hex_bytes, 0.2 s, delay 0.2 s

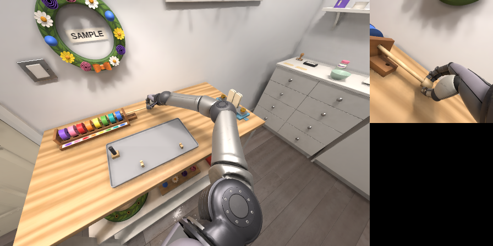R -218 468 606, -41 90 14, -48 -34 81, 19, tips 13 25 104, 20 57 105, 6 56 105, -9 34 50. Base. Head -50 45. Camera 516, 0 71 70, 100 0 0

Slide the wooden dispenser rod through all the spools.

82D80C7EC80D7C87EEF1F80080080080080080080080080080080C7F8800800800800800
